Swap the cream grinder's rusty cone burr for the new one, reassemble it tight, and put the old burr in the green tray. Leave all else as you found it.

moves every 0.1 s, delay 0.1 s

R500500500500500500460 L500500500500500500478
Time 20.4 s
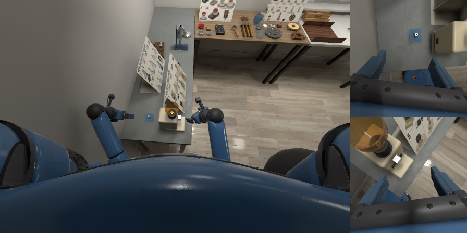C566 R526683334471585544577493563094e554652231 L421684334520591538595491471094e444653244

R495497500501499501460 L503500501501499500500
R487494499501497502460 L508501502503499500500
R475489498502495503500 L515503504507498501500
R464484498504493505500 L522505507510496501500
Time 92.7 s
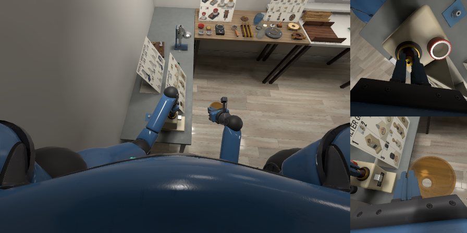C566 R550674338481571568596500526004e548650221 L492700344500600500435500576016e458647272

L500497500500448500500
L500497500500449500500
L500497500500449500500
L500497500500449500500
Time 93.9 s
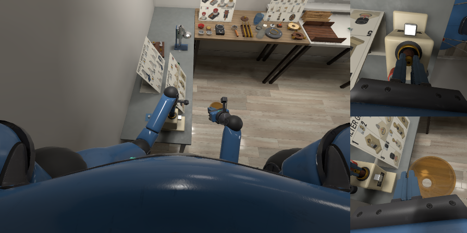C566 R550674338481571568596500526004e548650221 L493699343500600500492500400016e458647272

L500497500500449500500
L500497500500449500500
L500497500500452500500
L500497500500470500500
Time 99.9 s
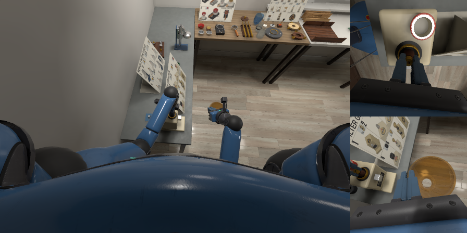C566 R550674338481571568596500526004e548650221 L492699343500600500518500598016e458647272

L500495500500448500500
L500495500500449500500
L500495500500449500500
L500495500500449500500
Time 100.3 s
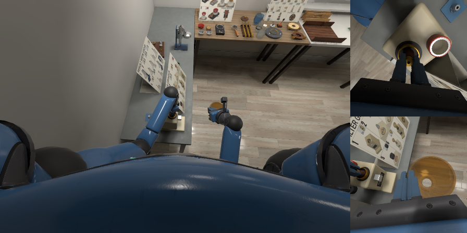C566 R550674338481571568596500526004e548650221 L492699343500600500443500582016e458647272

L500495500500449500500
L500495500500449500500
L500495500500449500500
L500495500500449500500
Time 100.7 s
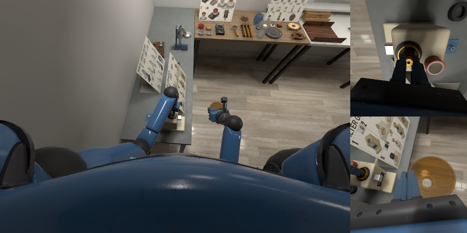C566 R550674338481571568596500526004e548650221 L492699343500600500402500517016e458647272

L500495500500449500500
L500495500500449500500
L500495500500449500500
L500495500500449500500
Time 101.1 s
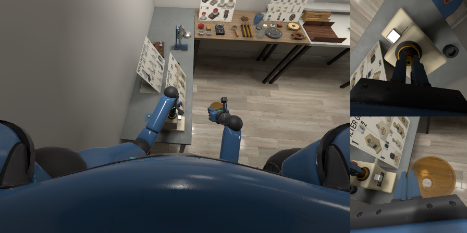C566 R550674338481571568596500526004e548650221 L492699343500600500424500435016e458647272

L500495500500449500500
L500495500500448500500
L500495500500449500500
L500495500500449500500
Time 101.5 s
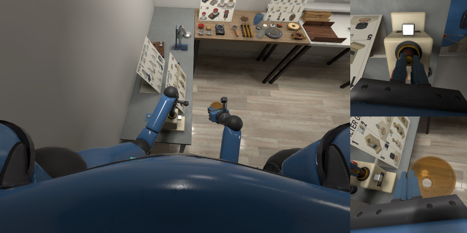C566 R550674338481571568596500526004e548650221 L492699343500600500483500402016e458647272

L500495500500449500500
L500495500500449500500
L500495500500449500500
L500500499500460500500
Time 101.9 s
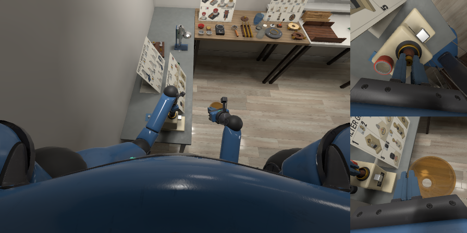C566 R550674338481571568596500526004e548650221 L493698344500600500557500418016e458647273

L499502499500481500500
hold
hold
hold
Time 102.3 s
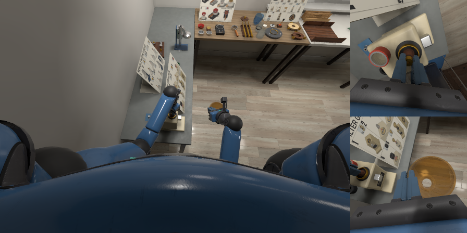C566 R550674338481571568596500526004e548650221 L492698344501600500577500436016e458647272

L499493499
L496486498500499501500
L487489494500497501500
L477498489500496500500
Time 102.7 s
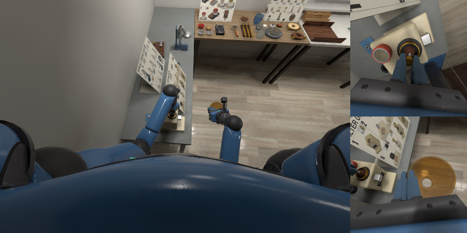C566 R550674338481571568596500526004e548650221 L491694343500600500578500437016e457647272

L470509486500494500500
L467518486500493500500
L476521489500495500500
L488520494
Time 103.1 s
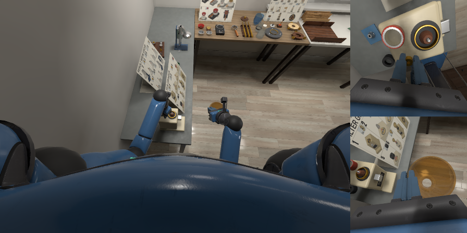C566 R550674338481571568596500526004e548650222 L478700338500600500583500444016e452650264

L496516498
L500511500
L501505500
L500501500
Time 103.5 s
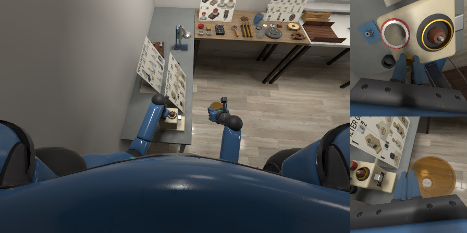C566 R550674338481571568596500526004e548650221 L476706337500600500583500445016e450651261

hold
hold
L500500500500499500511
hold
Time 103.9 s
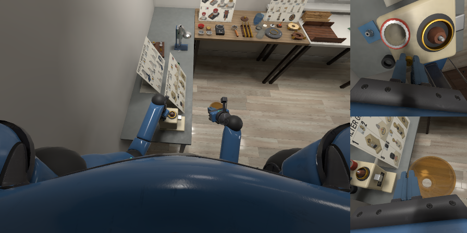C566 R550674338481571568596500526004e548650222 L476706337500600500583500445016e450651261

hold
hold
hold
hold
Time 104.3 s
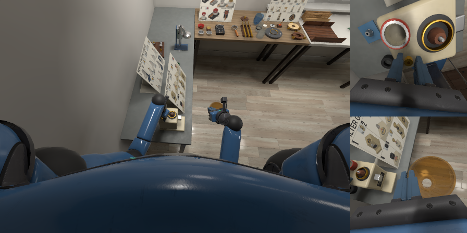C566 R550674338481571568596500526004e548650221 L476706337500600500584500445027e450651261

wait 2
L500492500
L500484500500501500506
L501482500500506500500
L503483501500510500500
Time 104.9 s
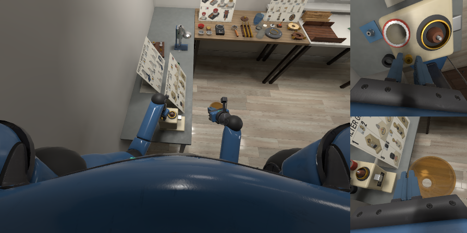C566 R550674338481571568596500526004e548650221 L476703337500600500583500445027e450651261

L507485503500514500500
L510487504499517500500
L513491505499518500500
L515494506500518500500
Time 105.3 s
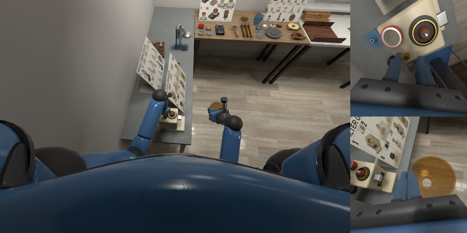C566 R550674338481571568596500526004e548650221 L480696338500600500568500426033e452650265

L517496508500517500500
L518498508500517500500
L517500508500517500500
L516502507500515500500
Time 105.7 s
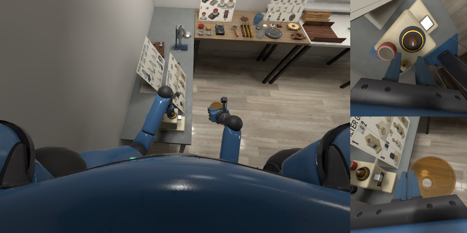C566 R550674338481571568596500526004e548650221 L486694341500600500549500413033e455649269

L513501506500511500500
L509501503500507499500
hold
L501500500500501500500
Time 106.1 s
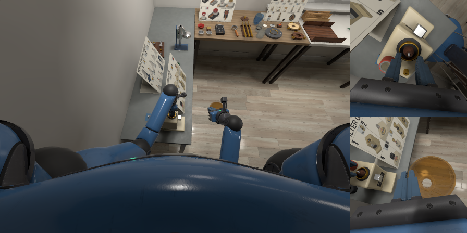C566 R550674338481571568596500526004e548650221 L492695344500600500532500405033e458647272

hold
hold
L499505500
L499510500
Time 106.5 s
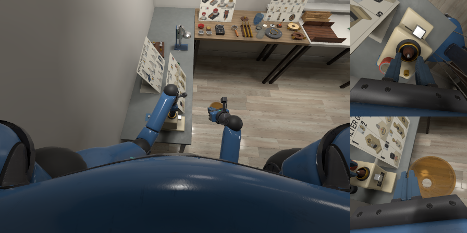C566 R550674338481571568596500526004e548650221 L493695344500600500531500405033e458647273

L499513499
L500514500
L500513500501500500500
L500509500
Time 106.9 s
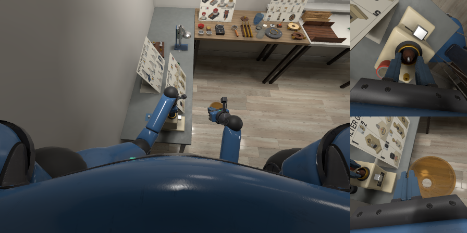C566 R550674338481571568596500526004e548650221 L492701344500600499531499405033e458647272

L500505499
hold
hold
L500499500500500500497
L500500500500500500496
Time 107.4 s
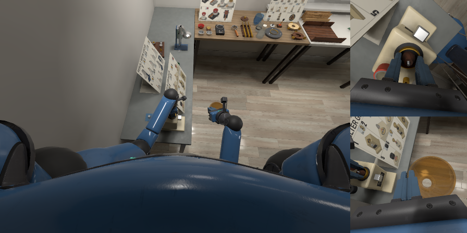C566 R550674338481571568596500526004e548650221 L492703344500600500531500405033e457648272

hold
L500499500500500500497
L500499500
L500500500500500500497
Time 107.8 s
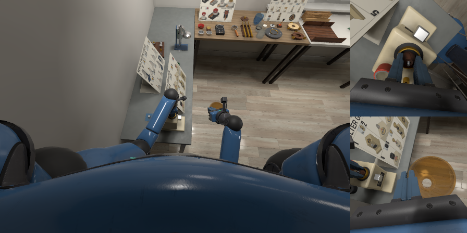C566 R550674338481571568596500526004e548650221 L492703344500600500531500405026e458648272

hold
L500500500500500500497
hold
hold
L500500500500500500496
L500500500500500500508
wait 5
L500499500
L500497500
L500494500
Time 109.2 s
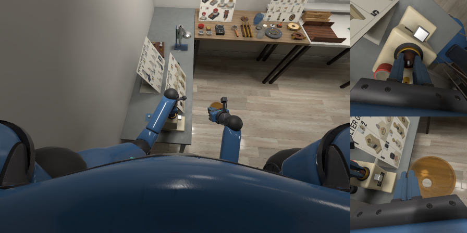C566 R550674338481571568596500526004e548650221 L492703344500600500531500405023e458647272

L500491500
L500489499
L500488499
L500490500
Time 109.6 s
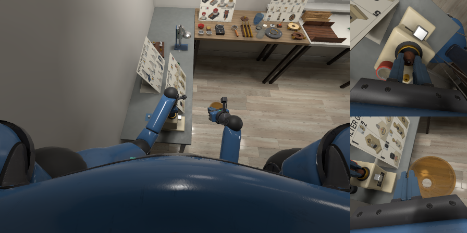C566 R550674338481571568596500526004e548650221 L492699344500600500531500405023e458647272

L500492500
L500494500
L500496500
L499497500
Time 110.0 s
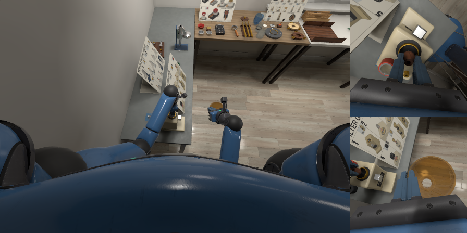C566 R550674338481571568596500526004e548650221 L492696344500600500531500405023e458647272

hold
hold
hold
L500497500
L500493500
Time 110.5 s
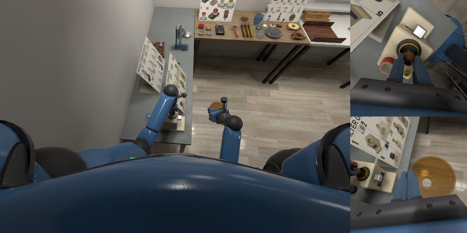C566 R550674338481571568596500526004e548650221 L492696344500600500531500405023e458647272

L498490499500499500500
L495491499500497500500
L491494499500496500500
L488496499500496500500
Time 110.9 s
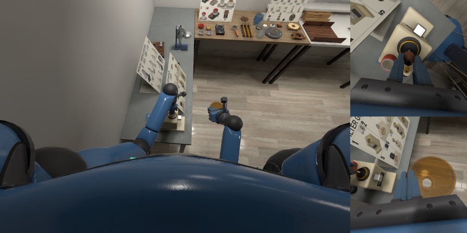C566 R550674338481571568596500526004e548650221 L491692344500600500533500406023e457647272

L484499498500495500500
L480501499500493500500
L478503498500492500500
L476505498500492500500
